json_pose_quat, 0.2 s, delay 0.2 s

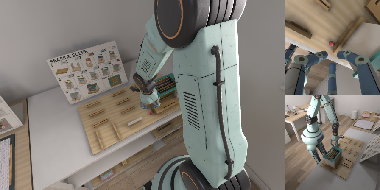R 377 -73 122, 3 -17 -98, 7 -98 17, 25, tips 0 -21 147, 18 10 147, -18 10 147. Base. Head -30 52. Camera 35 173 756, 53 -30 -79, -50 -87 0
{"arm": {"position": [0.377, -0.073, 0.122], "rotation": [0.086, 0.996, 0.036, 0.010], "gripper": 0.025, "thumb": [0.000, -0.021, 0.147], "index": [0.018, 0.010, 0.147], "middle": [-0.018, 0.010, 0.147]}, "base": [0.000, 0.000, 0.000], "head": [-0.519, 0.914]}

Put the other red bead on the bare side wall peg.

{"arm": {"position": [0.378, -0.081, 0.066], "rotation": [0.085, 0.996, 0.035, 0.012], "gripper": 0.027}, "head": [-0.518, 0.914]}
